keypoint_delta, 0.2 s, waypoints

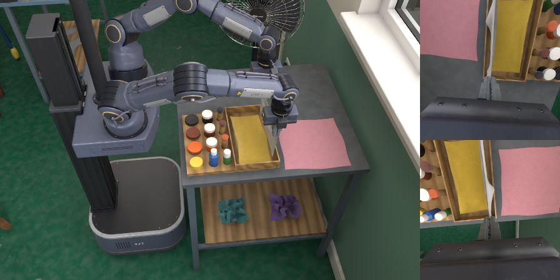R 223 1074 955, -1 100 8, 100 0 9, 2. L 198 1074 1173, 0 100 -8, -100 0 -9, 2. Base. Camera 1238, -1 76 65, 100 1 0

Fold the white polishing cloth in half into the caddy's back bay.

R499518500496500500505500500 L499518501496500499505500500 B500500500
